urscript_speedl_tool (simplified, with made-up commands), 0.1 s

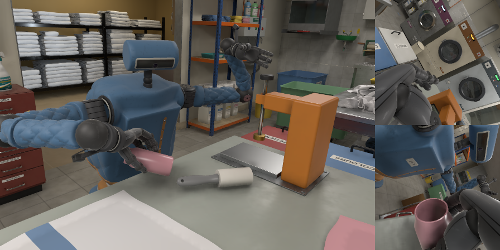R -111 367 758, 55 80 25, 6 -33 94, 53, tips 17 11 124, 27 80 125, 6 81 125, -15 75 121. L 270 81 1153, -11 -1 -99, -95 -28 11, 96, tips 17 13 122, 29 -106 123, 6 -107 125, -18 -107 121. Camera 435, 1 32 95, 100 -4 0

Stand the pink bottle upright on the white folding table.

right: speedl(in_tool([-0.060, 0.029, -0.024, 0.12, 0.63, 0.33]), a=5)
right: rq_move(154)
right: set_thumb([0.000, 0.000, 0.000])
right: set_index([0.000, 0.000, 0.000])
right: set_middle([0.000, 0.000, 0.000])
right: set_ring([0.000, 0.000, 0.000])
left: speedl(in_tool([0.000, 0.000, 0.000, 0.00, 0.00, 0.00]), a=5)
left: rq_move(0)
left: set_thumb([0.000, 0.000, 0.000])
left: set_index([0.000, 0.000, 0.000])
left: set_middle([0.000, 0.000, 0.000])
left: set_ring([0.000, 0.000, 0.000])
